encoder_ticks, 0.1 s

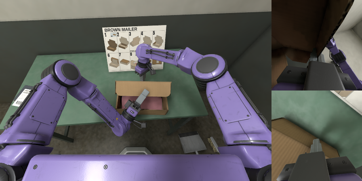R joints 93 2 54 51 -34 -84 21, 584 -44 894, -12 1 -99, 68 -72 -9, 0. L joints 91 3 31 113 -105 138 -23, 408 -48 1027, 67 -59 45, -55 2 84, 6. Torso joints 813. Base. Head 0 58. Camera 119 0 1513, 52 0 -85, 0 -100 0
3111,2072,2666,2629,1663,1096,2282,0,3084,2079,2404,3338,850,3618,1790,6,813,0,0,2048,2048,2713

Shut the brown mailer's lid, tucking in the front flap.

3111,2072,2666,2631,1663,1097,2283,0,3079,2076,2401,3339,858,3619,1797,0,813,0,0,2048,2048,2713
